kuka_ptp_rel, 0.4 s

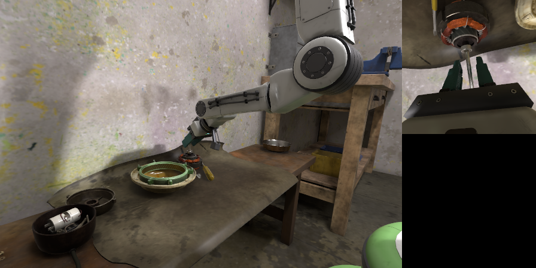R joints 19 -22 -12 100 -3 -29 -2, 705 -71 563, 75 -8 -65, 10 99 0, 32. Torso joints 372. Camera 115 520 766, 66 -73 -20, -74 -67 3

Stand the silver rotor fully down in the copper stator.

PTP_REL {A1 -1.34, A2 -4.48, A3 1.43, A4 6.51, A5 0.37, A6 -1.98, A7 -0.78}
GRIP(59.5)
